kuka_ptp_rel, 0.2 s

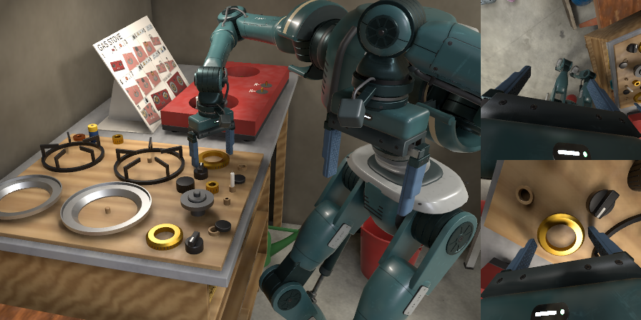R joints 68 84 -90 137 -107 77 -47, 283 -307 28, 0 0 -100, 98 20 0, 100. L joints 117 70 -87 127 -65 106 -107, 315 272 269, 0 0 -100, 22 -98 0, 110. Torso joints 351. Base. Camera 699 643 586, -41 -78 -48, -89 46 0

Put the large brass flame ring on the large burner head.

R: PTP_REL {A1 0.01, A2 0.05, A3 0.03, A4 0.05, A5 0.03, A6 0.01, A7 0.01}
R: GRIP(60.3)
